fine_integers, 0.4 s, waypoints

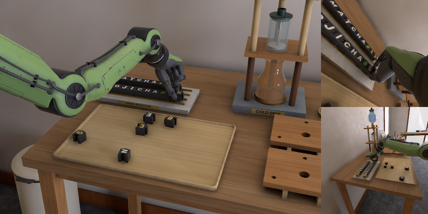R 706 -281 45, 8 -36 -93, 98 21 0, 9, tips 15 29 124, 15 62 126, 7 45 63, -10 43 56. Base. Camera -246 -778 596, 76 44 -49, 50 -87 0
70566,-28102,4501,17752,22094,-3370,949,1475,2906,12420,1542,6235,12585,692,4476,6324,-983,4258,5617,0,0,0

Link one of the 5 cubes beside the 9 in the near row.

70545,-28034,3621,17748,22094,-3368,0,1645,4306,12017,1777,4843,12091,689,4484,6324,-980,4221,5637,-8,-2,0
